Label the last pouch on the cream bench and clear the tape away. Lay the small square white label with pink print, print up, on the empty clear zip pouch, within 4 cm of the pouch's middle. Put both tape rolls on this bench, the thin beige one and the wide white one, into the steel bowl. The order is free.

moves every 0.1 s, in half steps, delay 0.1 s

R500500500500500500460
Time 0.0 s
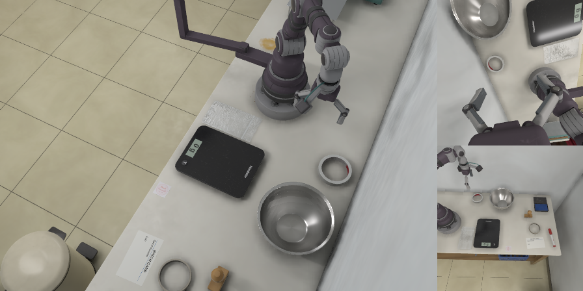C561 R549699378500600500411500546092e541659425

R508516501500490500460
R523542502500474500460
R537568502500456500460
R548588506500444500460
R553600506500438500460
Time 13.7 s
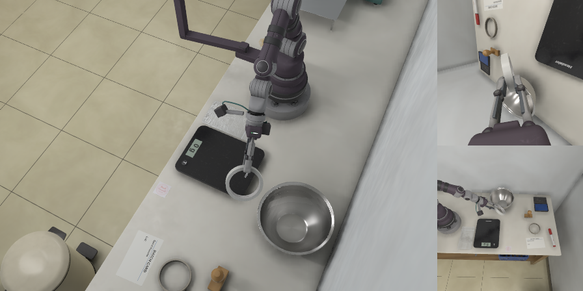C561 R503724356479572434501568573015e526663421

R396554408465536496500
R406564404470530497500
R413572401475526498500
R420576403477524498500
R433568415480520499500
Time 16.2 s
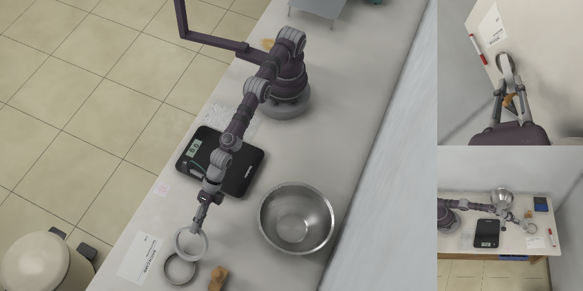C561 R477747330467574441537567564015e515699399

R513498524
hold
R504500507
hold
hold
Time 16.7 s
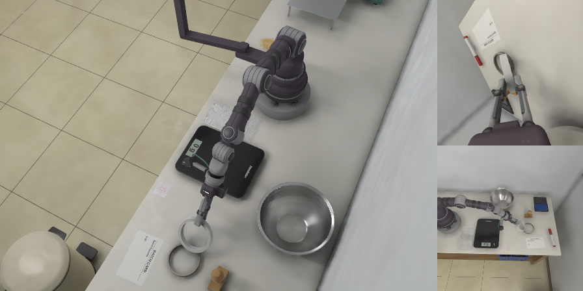C561 R479746334468576444538565566015e515693400

hold
R500488497491510489500
R499476493479522479500
R495474483468534470500
R489484472461540465500
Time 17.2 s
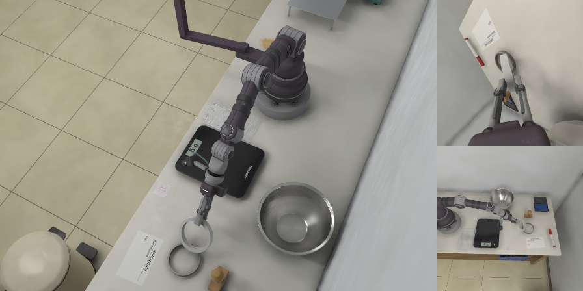C561 R479744333469574440550566556015e513692401

R487494464459544462500
R486502462457544460500
R488502468457544460500
R489504478457544460500
R490502485459544462500
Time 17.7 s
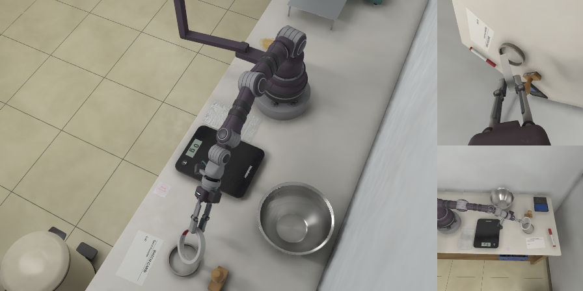C561 R476744326468564430579559518015e512700400

R491504489459546462500
R492506488459544462500
R492506488459544462500
R494508487459544462500
R494510487460542463500
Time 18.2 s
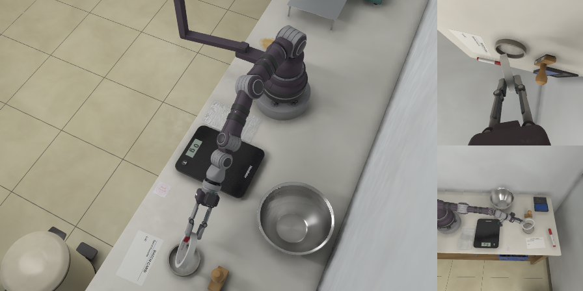C561 R475745324461552424591535477015e511703401

R494516490471532473500
R495520494481520482500
R498522501494510490500
R504520507505504490500
R510510518516502488500
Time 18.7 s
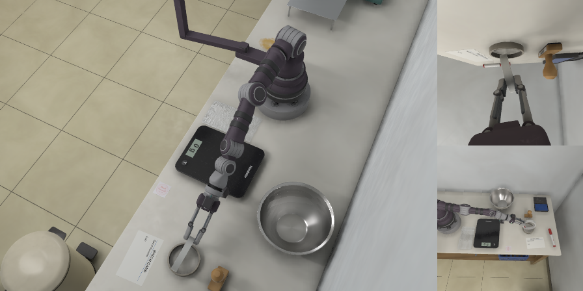C561 R474748323456548424590518460015e512709400

R514500525527500485500
R516490531534500481500
R516488534540500479500
R517488535540500479500
R517490535534500481500
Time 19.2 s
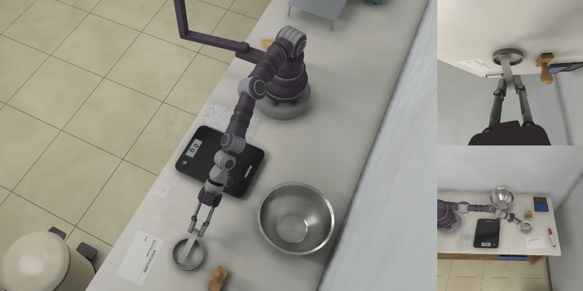C561 R477747329463569437592515464015e513702400

R517494535522500486500
R519496534
R520498535
R523500536
R522500537
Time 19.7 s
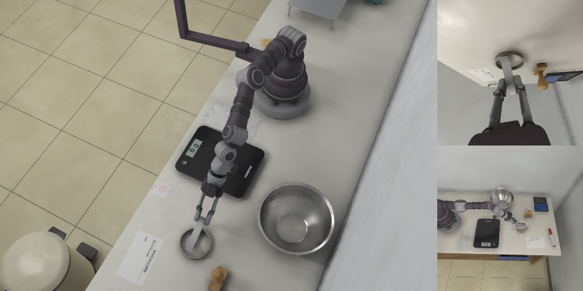C561 R481746336468576444593513465015e509695404

R522502537
R522502537
R520502535e490472525
R514502525
R508502515
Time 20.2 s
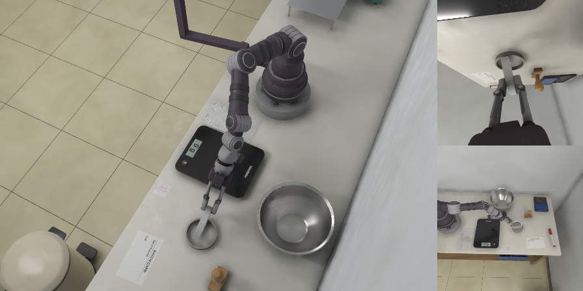C561 R485746343468576444593513465015e505688410

hold
hold
hold
hold
R506470500
R513438499501496502500
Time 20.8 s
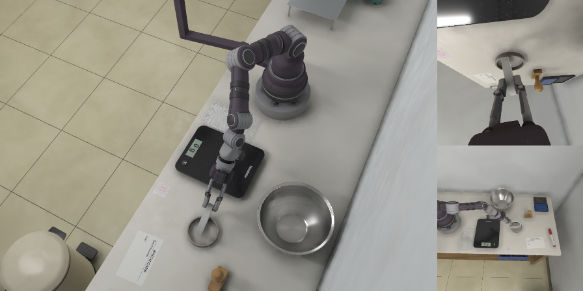C561 R485746344468576444593513465015e505687410

R527424498503482513500
R540432497504464526500
R553444496506448537500
R563450496506442540500
R568452496507440542500
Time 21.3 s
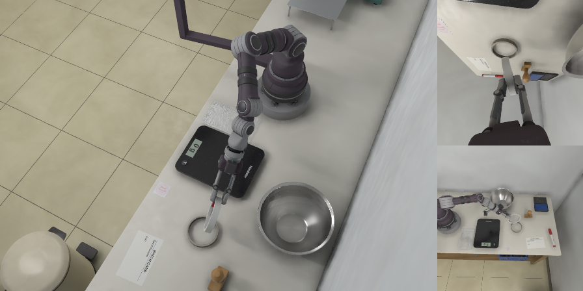C561 R493732343469573439595530488015e509678413

R570454498507440542500
R572460498507438542500
R571466499507438542500
R572472498507438542500
R571478496507440542500
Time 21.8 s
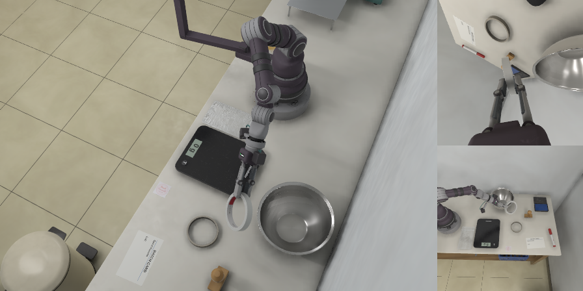C561 R507724342477568431578555528015e515670416

R571484496507440542500
R571490496507440542500
R571496499507440542500
R572502498507438542500
R571506496507438542500
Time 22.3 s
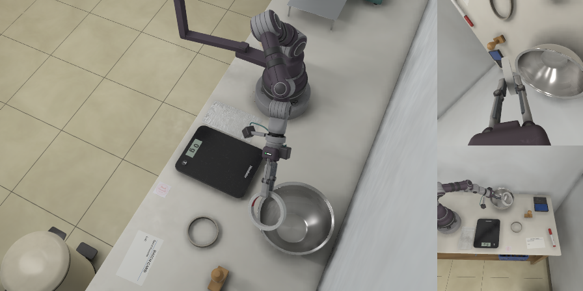C561 R522722342487566426541571557015e520667416

R570508498507440539500
R565508499506444537500
R557508498505452533500
R540504500504466523500
R521502500
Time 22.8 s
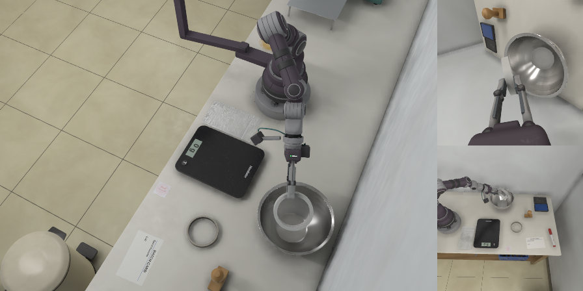C561 R534724341498568426499574568015e523667414

hold
hold
hold
R500528497
R500554497503500500500
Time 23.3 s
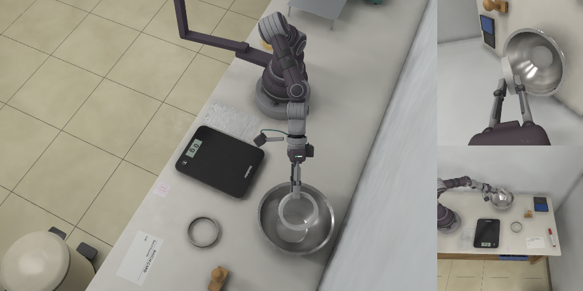C561 R535725341499568427496573568015e523667414

R500580497
R500588497506498500500
R500588497
R500580497506498500500
R499568496
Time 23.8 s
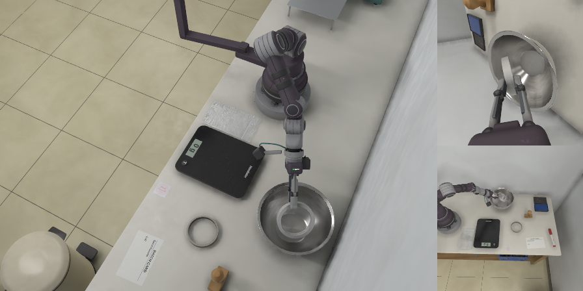C561 R535741340499570429495571570015e520676406

R500556497
R500536497
R500520500
hold
hold
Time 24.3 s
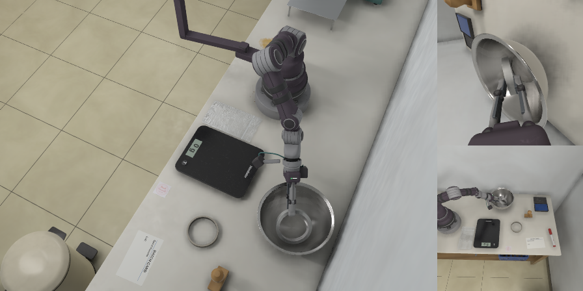C561 R535749340499571429495571571015e520681402

hold
R500500500500500500517
hold
hold
hold
hold
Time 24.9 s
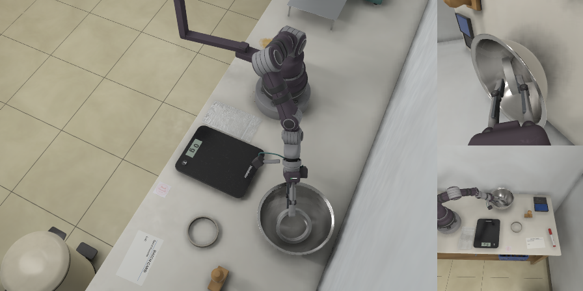C561 R535749340499571429495571571031e520681402

hold
R500494500
R501472510
R500444521
R499412520e502440548
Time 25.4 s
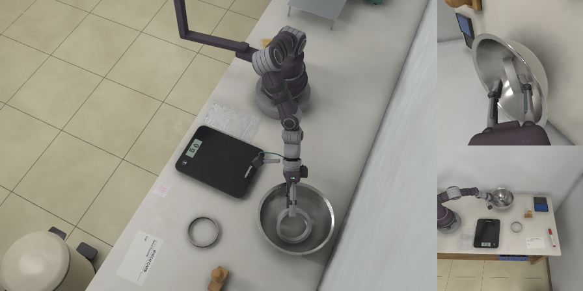C561 R535746341499571429495571571032e520678404

R491394511501500502500
R464408502505494512500
R431438500510486523500
R397486497515480535500
R375524497517476541500
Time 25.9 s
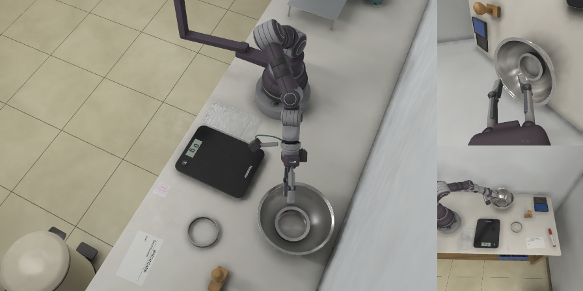C561 R529730343497573432487568572032e520669413

R365552498520474544500
R361562502520472544500
R360566501521472545500
R360568501520472547500
R360568501520472547500
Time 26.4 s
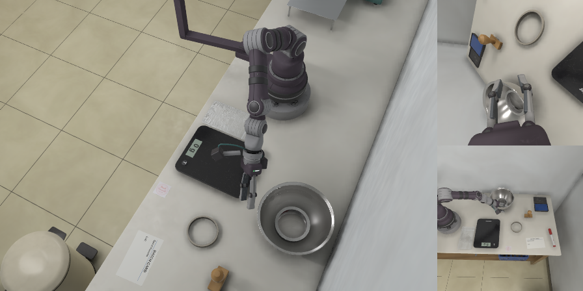C561 R502740342486579440456549575032e513678410

R362566501520474547500
R371562501520476544500
R388554500517478538500
R425536499511486528500
R460520500
